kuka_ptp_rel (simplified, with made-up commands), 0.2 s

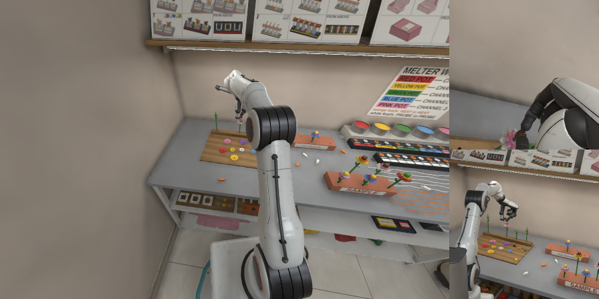R joints -2 35 67 -47 62 39, 821 -54 165, 0 0 -100, 76 -65 0, 3, tips 25 48 155, 26 81 158, 9 64 89, -14 60 79, -31 60 72. Torso joints 419. Base. Camera 23 147 688, 70 -8 -71, -12 -99 0

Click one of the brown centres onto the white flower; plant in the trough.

PTP_REL {A1 -0.04, A2 0.27, A3 0.94, A4 -0.12, A5 -1.23, A6 1.21}
GRIP(0.0)
